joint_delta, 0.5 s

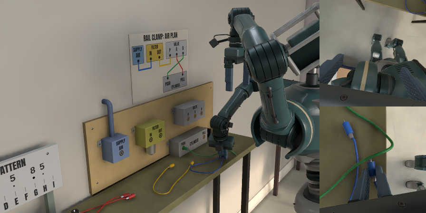R joints 99 13 -122 100 -94 82 -16, 423 -111 27, 9 -40 -91, -98 -21 -1, 13. L joints 10 137 47 115 -20 105 -127, 200 209 455, 0 0 -100, 0 -100 0, 110. Torso joints 438. Base. Camera -279 1177 677, 62 -74 -27, -77 -64 -3

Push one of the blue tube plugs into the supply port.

R617530569584484497188487
